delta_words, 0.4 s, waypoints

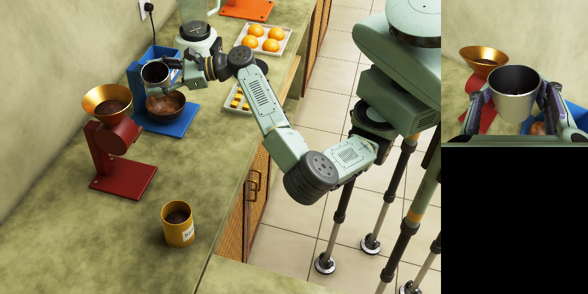R -199 755 999, -97 22 5, -1 -27 96, 70. Camera 1076, -2 72 70, 100 2 0

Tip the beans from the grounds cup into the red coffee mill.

R left 65 up 66 away 16 tipaway 17 ccw 7 tipleft 1 close 5
